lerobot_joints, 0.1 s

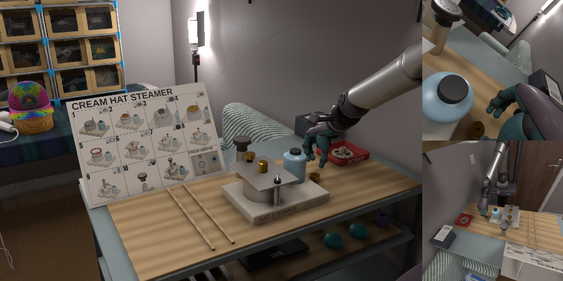R joints -5 18 -20 108 24 19 -23, 553 -85 74, 0 -1 -100, 99 -16 0, 35, tips 14 22 124, 23 71 126, 6 72 125, -10 41 66, -22 39 59. Torso joints 593. Base. Camera -161 690 586, 79 -47 -40, -52 -85 -2
{"j1.pos": -5.2, "j2.pos": 17.7, "j3.pos": -20.3, "j4.pos": 108.4, "j5.pos": 23.8, "j6.pos": 19.3, "j7.pos": -23.2, "grip.pos": 36, "thumb_x.pos": 14.4, "thumb_y.pos": 21.6, "thumb_z.pos": 124.1, "index_x.pos": 23.4, "index_y.pos": 71.1, "index_z.pos": 125.6, "middle_x.pos": 6.3, "middle_y.pos": 71.9, "middle_z.pos": 124.9, "ring_x.pos": -10.2, "ring_y.pos": 40.7, "ring_z.pos": 65.7, "little_x.pos": -21.7, "little_y.pos": 39.4, "little_z.pos": 59.2, "t1.pos": 593.3, "forward.pos": 0.0, "left.pos": 0.0, "turn_left.pos": 0.0}

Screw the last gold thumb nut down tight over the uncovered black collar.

{"j1.pos": 4.3, "j2.pos": 19.5, "j3.pos": -11.0, "j4.pos": 109.8, "j5.pos": 31.5, "j6.pos": 16.1, "j7.pos": -35.6, "grip.pos": 37, "thumb_x.pos": 14.5, "thumb_y.pos": 20.8, "thumb_z.pos": 124.2, "index_x.pos": 23.4, "index_y.pos": 71.1, "index_z.pos": 125.6, "middle_x.pos": 6.2, "middle_y.pos": 72.5, "middle_z.pos": 124.8, "ring_x.pos": -10.2, "ring_y.pos": 40.7, "ring_z.pos": 65.1, "little_x.pos": -21.4, "little_y.pos": 39.4, "little_z.pos": 58.5, "t1.pos": 593.4, "forward.pos": -0.1, "left.pos": 0.0, "turn_left.pos": 0.0}
